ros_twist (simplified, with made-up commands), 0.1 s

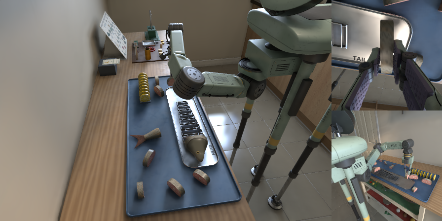R 532 -236 127, 0 -2 -100, 20 -98 2, 19. Base. Camera 708 758 700, -9 -77 -63, -99 14 -2

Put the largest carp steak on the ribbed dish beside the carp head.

twist: {linear: {x: -0.011, y: 0.259, z: -0.001}, angular: {x: -0.01, y: 0.01, z: -0.14}}
gripper: {position: 0.014}
cmd_vel: {linear: {x: 0.000, y: 0.000}, angular: {z: 0.00}}
